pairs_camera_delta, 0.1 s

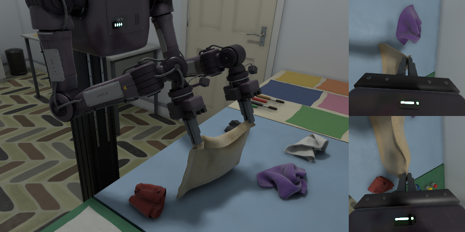R 62 67 800, 31 94 16, 57 -5 -82, 4. L 242 10 918, 30 94 17, 56 -3 -83, 5. Base. Camera 1425, 2 -90 -45

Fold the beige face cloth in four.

R: position x=+25 y=-16 z=-29 rotation rx=-3.7 ry=-5.7 rz=-3.2 grip=-4 | L: position x=+8 y=-29 z=-2 rotation rx=-3.7 ry=-5.7 rz=-3.2 grip=+2 | base forward=+0 left=+0 turn_left=+0.0
